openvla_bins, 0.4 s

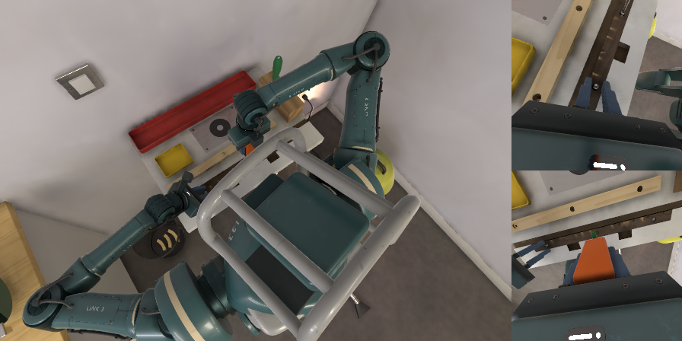R -20 -75 808, -3 35 94, 81 -54 23, 42. L -171 73 893, 40 -14 90, 72 66 -22, 20. Base. Camera 884, 4 -36 -93

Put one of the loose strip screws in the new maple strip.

129 128 127 128 128 128 74 128 127 128 127 128 128 0 128 128 128
